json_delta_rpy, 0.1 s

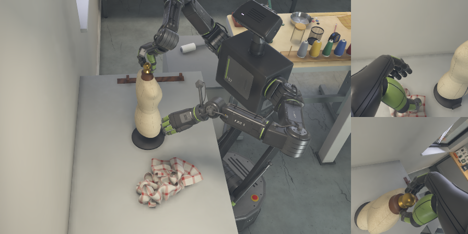R 442 -191 462, 0 0 -100, 8 -100 0, 39, tips 15 20 124, 24 74 125, 6 74 125, -10 40 66, -22 39 59. L 466 33 355, -11 -51 -85, -97 23 -1, 59, tips 15 -9 124, 21 -84 126, 4 -84 126, -13 -84 121, -28 -86 109. Base. Camera 1084 831 1509, -41 -52 -75, -82 58 4

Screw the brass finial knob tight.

{"right": {"rotation": {"roll": 0.2, "pitch": -0.3, "yaw": 11.5}, "grip": 0.41}, "left": {"position": {"x": 0.3, "y": 0.5, "z": -0.1}}}
